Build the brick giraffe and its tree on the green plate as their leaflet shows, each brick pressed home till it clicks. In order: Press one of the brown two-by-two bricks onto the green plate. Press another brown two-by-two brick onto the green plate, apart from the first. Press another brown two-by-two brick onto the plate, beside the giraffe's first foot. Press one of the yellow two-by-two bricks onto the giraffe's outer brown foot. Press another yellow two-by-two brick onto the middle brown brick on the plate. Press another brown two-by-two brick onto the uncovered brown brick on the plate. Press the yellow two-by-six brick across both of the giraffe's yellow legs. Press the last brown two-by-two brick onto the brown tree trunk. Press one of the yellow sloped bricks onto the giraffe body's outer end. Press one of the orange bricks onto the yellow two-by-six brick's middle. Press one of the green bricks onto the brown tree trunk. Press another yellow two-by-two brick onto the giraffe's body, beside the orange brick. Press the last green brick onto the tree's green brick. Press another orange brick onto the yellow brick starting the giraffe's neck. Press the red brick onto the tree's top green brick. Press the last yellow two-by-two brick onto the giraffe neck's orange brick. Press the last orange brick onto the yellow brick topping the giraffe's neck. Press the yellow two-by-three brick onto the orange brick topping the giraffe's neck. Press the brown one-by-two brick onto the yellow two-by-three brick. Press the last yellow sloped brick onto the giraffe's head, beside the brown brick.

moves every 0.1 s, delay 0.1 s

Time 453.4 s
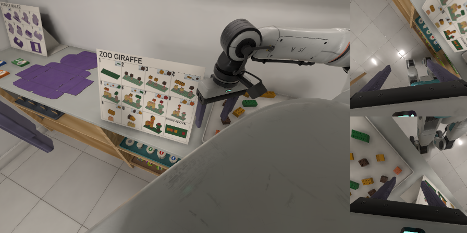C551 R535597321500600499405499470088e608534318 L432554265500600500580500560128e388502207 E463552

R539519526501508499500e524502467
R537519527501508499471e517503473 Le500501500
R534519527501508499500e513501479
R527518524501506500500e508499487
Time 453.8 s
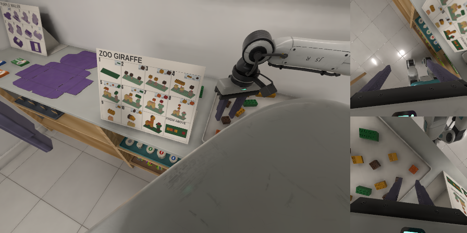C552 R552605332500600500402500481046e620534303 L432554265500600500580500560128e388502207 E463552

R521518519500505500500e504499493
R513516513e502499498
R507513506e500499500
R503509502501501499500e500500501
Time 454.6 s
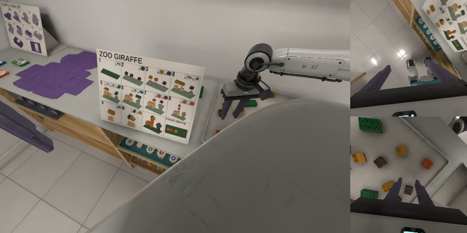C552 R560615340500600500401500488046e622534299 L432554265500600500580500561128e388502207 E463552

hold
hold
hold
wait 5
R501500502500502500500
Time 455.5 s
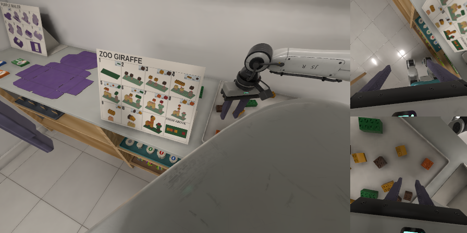C552 R560615340500600500401500488046e622534299 L432554265500600500580500560128e388502207 E463552

R501500505500504500500
R502500509500507500500
R503500513500511500500
R504500518500515500500
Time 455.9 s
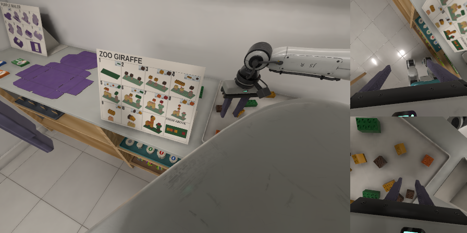C551 R561615343500600500400500496046e621534300 L432554265500600500580500560128e388502207 E463552

R505499521500517500500
R506499523500518500500
R506499523500519500500
R505500523501519500500
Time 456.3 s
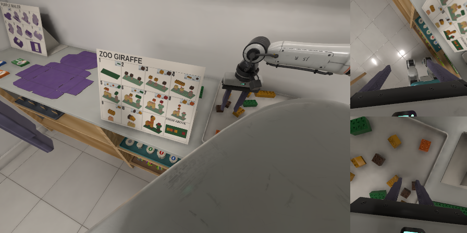C551 R563614352500600500403501522046e619534303 L432554265500600500580500560128e388502207 E463552

R505500523501518500500
R505499521500517500500
R505499518500515500500
R504500515501512500500
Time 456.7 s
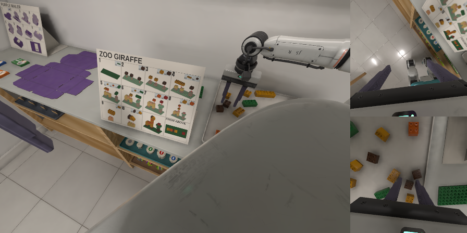C552 R565614362500600499412501548046e617535308 L432554265500600500580500560128e388502207 E463552

R502500512501509500500
R501499508501506500500
R501500505500504500500
R501502502
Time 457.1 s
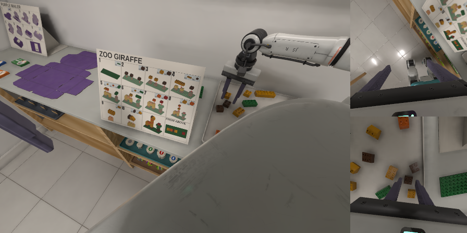C552 R566614366500600500419500558046e615535310 L432554265500600500580500560128e388502207 E463552

R501504501
hold
hold
hold
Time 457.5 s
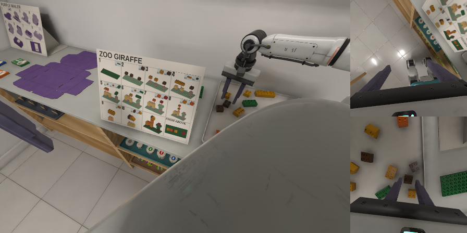C552 R566615367500600500419500559046e615535310 L432554265500600500580500560128e388502207 E463552

R501504499500501500500
R502509499
R501512499
R500512500
R500510500
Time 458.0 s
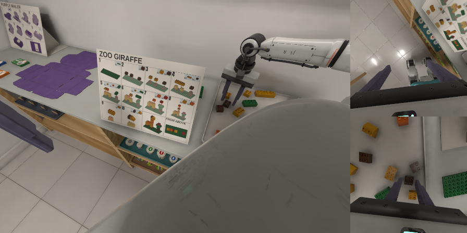C551 R567618366500600500420500560046e615535311 L432554265500600500580500560128e388502207 E463552

R500506500
hold
R500501501
R500500501500500500474
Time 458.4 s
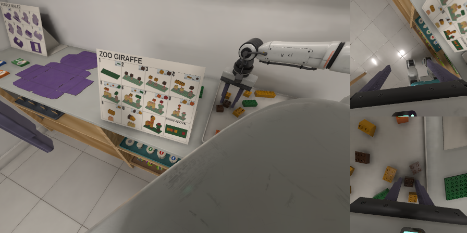C552 R567621366500600500420500560046e614535311 L432554265500600500580500560128e388502207 E463552

R500500500
hold
hold
hold
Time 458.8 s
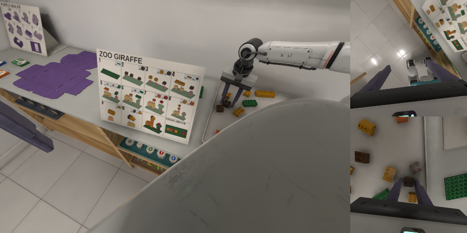C552 R567621366500600500420500560032e614535311 L432554265500600500580500560128e388502207 E463552

hold
R500499500
R499494501
R496489503501499500500
R488486509500496500500
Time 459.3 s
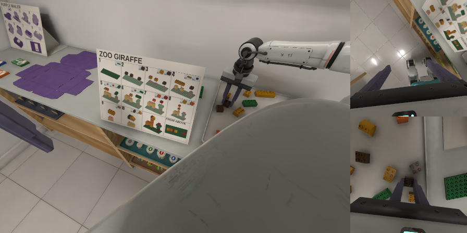C552 R567620367500600500420500560030e614535311 L432554265500600500580500560128e388502207 E463552

R478485517500493500500
R469488525500490500500
R463492530500488500500e468500532
R461493532500487500500e463498532 Le500498500
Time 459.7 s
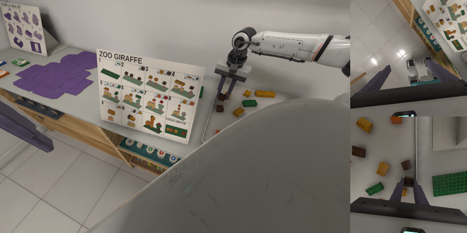C551 R558614373500600500414500552030e608536318 L432554265500600500580500560128e388502207 E463552

R461494531501488500500e462498530
R462496530501488500500
R465499528501489500500
R473508521501492500500
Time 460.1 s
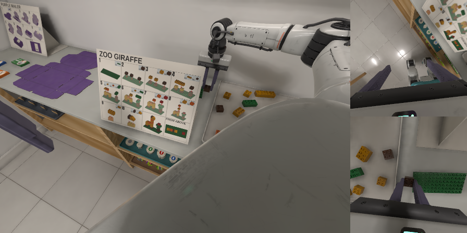C552 R541612387500600499406500534030e591535331 L432554265500600500580500561128e388502207 E463552

R483517514501494500500
R493518507
R498513502
R500507500
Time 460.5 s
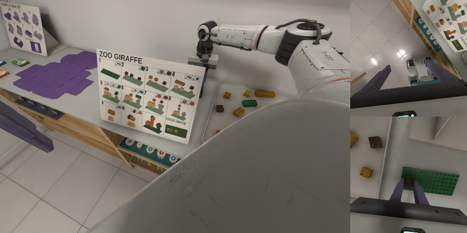C552 R533617393500600500403501525030e580538336 L432554265500600500580500560128e388502207 E463552

hold
hold
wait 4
R499501501
R499501501500499500500
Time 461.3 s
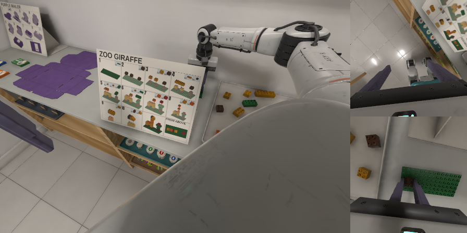C552 R533619394500600500403500526030e580538336 L432554265500600500580500560128e388502207 E463552

R499503500
R499505500
R500507500
R500509500
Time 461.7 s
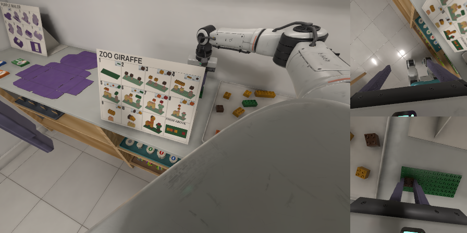C551 R532620394500600500403500525030e579539337 L432554265500600500580500560128e388502207 E463552

R500512500
R500514500
hold
hold
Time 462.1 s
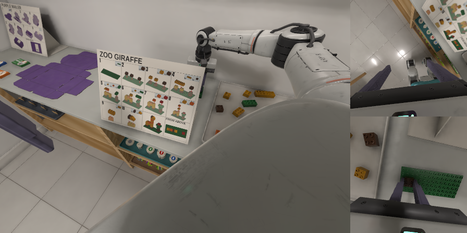C551 R532621395500600500403500525030e578539338 L432554265500600500580500560128e388502207 E463552

hold
R500507500
R500502500500500500512
R500501500
hold
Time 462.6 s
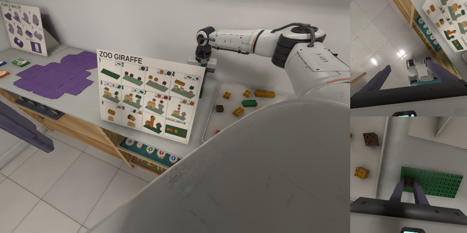C551 R532621394500600500403500525030e579539337 L432554265500600500580500561128e388502207 E463552

hold
R500499499
R501493499
R503485498
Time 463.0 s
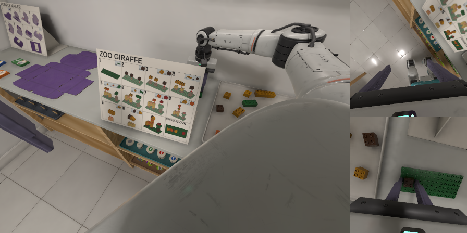C552 R532621394500600500403500525042e579539337 L432554265500600500580500560128e388502207 E463552

R509479490500502500500
R517477481500504500500
R526483472500506500500
R532491465500507500500
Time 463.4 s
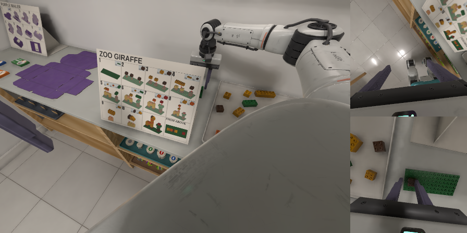C552 R536613389500600501404500528042e586536334 L432554265500600500580500560128e388502207 E463552

R535496461499508500500
R536498460499508500503
R536500460499508500500
R536500460499509500500
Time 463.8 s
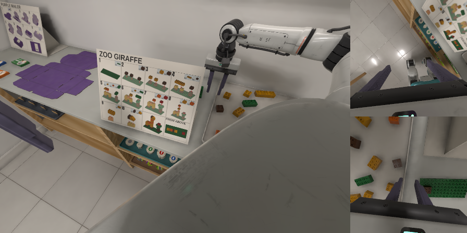C552 R551610373500600501408500538042e605535321 L432554265500600500580500560128e388502207 E463552

R536500460499509500500
R536500460499508500500e530502456 Le500500500
R536500460499508500500
R536500461498508500500
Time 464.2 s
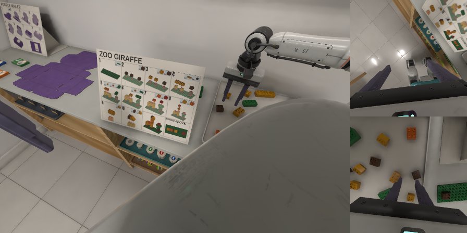C551 R567610356500600501413500550045e620535303 L432554265500600500580500561128e388502207 E463552

R536500461498508500500
R534501463499507500500e514500448
R529504468499506500500e509500455
R523507474499505500500e505501464
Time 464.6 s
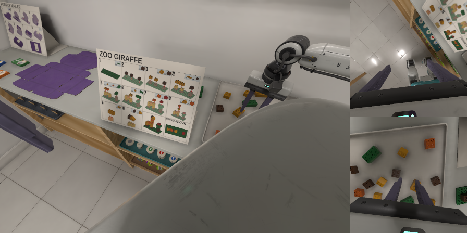C551 R583610338500600501420499561045e629535276 L432554265500600500580500561128e388502207 E463552

R515509483499504499500
R508510491
R503508496
R501506499500500500500
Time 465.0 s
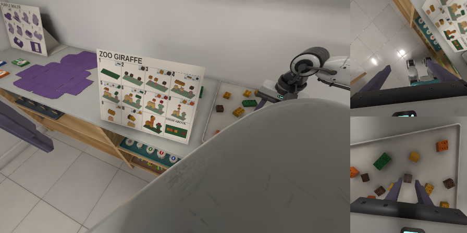C551 R589613331500600500423500564045e630535269 L432554265500600500580500560128e388502207 E463552

hold
hold
hold
R500505499500499500500
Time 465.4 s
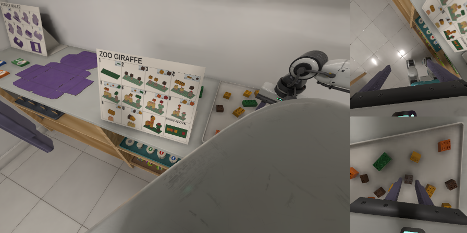C552 R589615331500600500423500564045e630535269 L432554265500600500580500560128e388502207 E463552

R499509498500497500500
R499512499
R500512500
R500510500
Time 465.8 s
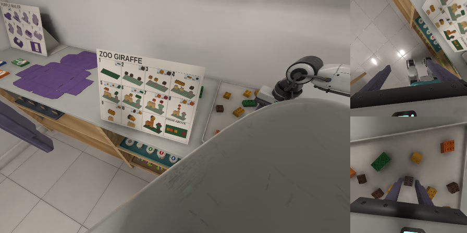C551 R589619331500600500422500562045e630534270 L432554265500600500580500560128e388502207 E463552

R500506500
hold
hold
R500500500500500500475
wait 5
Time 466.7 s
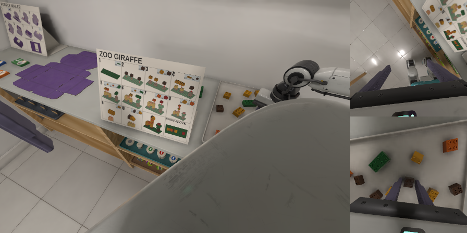C552 R589621331500600500422500562045e630534271 L432554265500600500580500560128e388502207 E463552

hold
hold
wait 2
R499499500
R498494502500501500500
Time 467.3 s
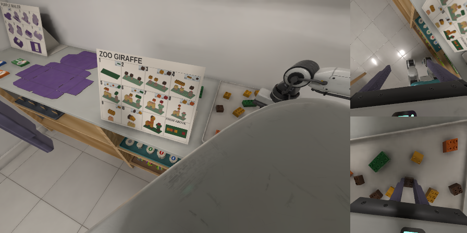C552 R589621331500600500422500562030e630534271 L432554265500600500580500560128e388502207 E463552

R496489507500502500500
R490484516500506500500e498505516
R483482527500510500500e495507531
R475484535500513500500e492504542
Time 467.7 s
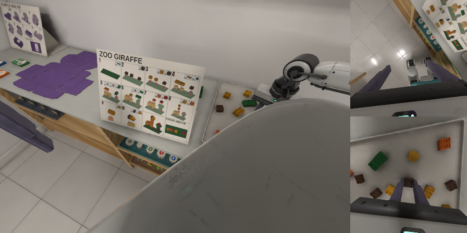C551 R587617334500600500425500566030e630535274 L432554265500600500580500560128e388502207 E463552

R471486540500515500500e487501549
R468488542500516500500e482501551
R466491541500516500500
R464493540501516500500
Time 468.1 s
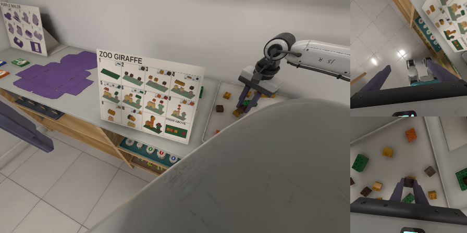C551 R575610351500600499441501581030e624536295 L432554265500600500580500560128e388502207 E463552

R463494538501517500500
R462495537501517500500
R461496536501516500500
R460497535501516500500
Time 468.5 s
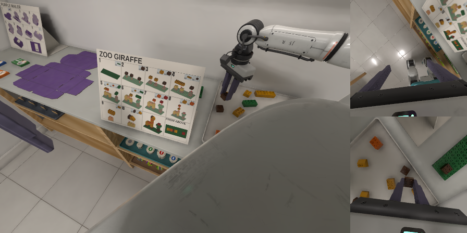C551 R558608367501600499463501593030e611535315 L432554265500600500580500561128e388502207 E463552

R458498534501516501500
R457500532502517501500
R456501531502517500500e456497527 Le500500500
R455503530501516500500e452497524
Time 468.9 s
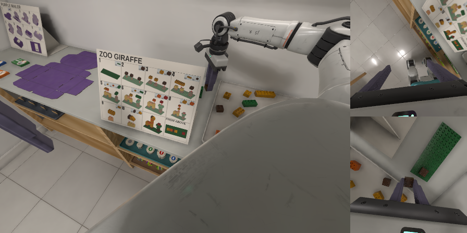C552 R540607382500600499487501599030e593535330 L432554265500600500580500560128e388502207 E463552

R455505528501516500500
R456510525501516500500
R458513523501514500500
R467518517501511500500
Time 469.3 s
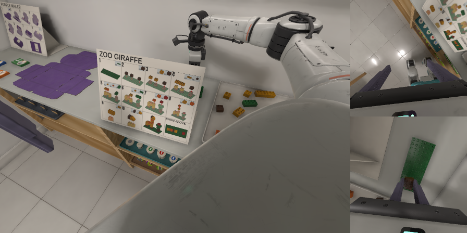C552 R520609394500600499512501599030e570535339 L432554265500600500580500560128e388502207 E463552

R477521512502508500500
R488519507502505500500
R495513503
R499507501
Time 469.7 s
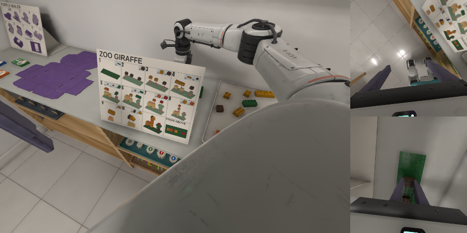C552 R509617399501600500525500597030e555539341 L432554265500600500580500560128e388502207 E463552

hold
hold
R501500500
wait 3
R499501500
R499502500
